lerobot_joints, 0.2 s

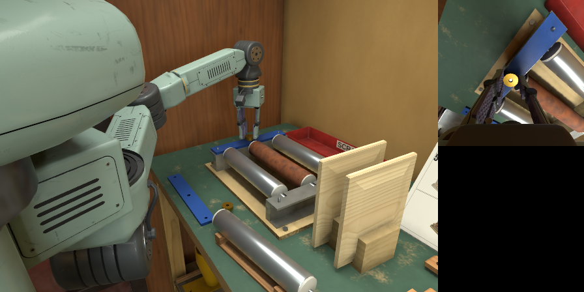R joints -52 101 84 61 83 101 152, 825 227 92, 0 0 -100, 31 -95 0, 28. Torso joints 610. Base. Camera 104 -343 477, 65 64 -42, 68 -73 -6
{"j1.pos": -51.8, "j2.pos": 100.8, "j3.pos": 83.6, "j4.pos": 60.8, "j5.pos": 83.4, "j6.pos": 100.8, "j7.pos": 151.8, "grip.pos": 23, "t1.pos": 609.6, "forward.pos": 0.0, "left.pos": 0.0, "turn_left.pos": 0.0}

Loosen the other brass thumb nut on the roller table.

{"j1.pos": -51.8, "j2.pos": 100.8, "j3.pos": 83.7, "j4.pos": 60.8, "j5.pos": 83.3, "j6.pos": 100.7, "j7.pos": 149.8, "grip.pos": 0, "t1.pos": 609.6, "forward.pos": 0.0, "left.pos": 0.0, "turn_left.pos": 0.0}
